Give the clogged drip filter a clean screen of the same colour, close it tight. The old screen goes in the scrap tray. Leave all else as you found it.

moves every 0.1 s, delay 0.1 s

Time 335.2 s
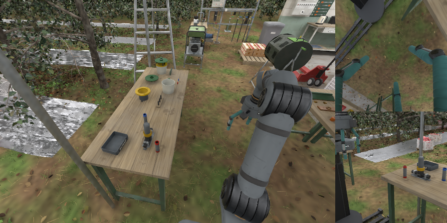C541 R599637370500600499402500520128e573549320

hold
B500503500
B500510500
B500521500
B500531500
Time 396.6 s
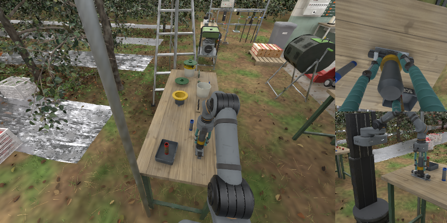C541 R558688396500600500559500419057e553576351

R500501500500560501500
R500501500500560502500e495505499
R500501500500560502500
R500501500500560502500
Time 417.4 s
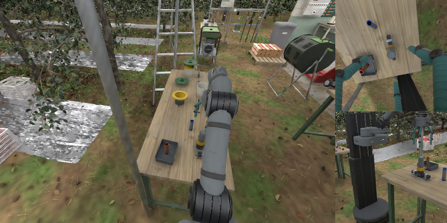C541 R558644396500600500595500530128e544566339

hold
hold
hold
hold
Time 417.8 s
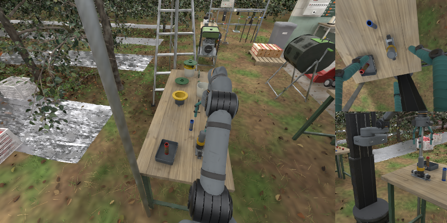C541 R558645396500600500595500530128e544567339

hold
hold
hold
hold
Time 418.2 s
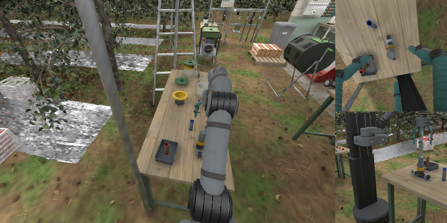C541 R558645396500600500595500530128e544567339

done
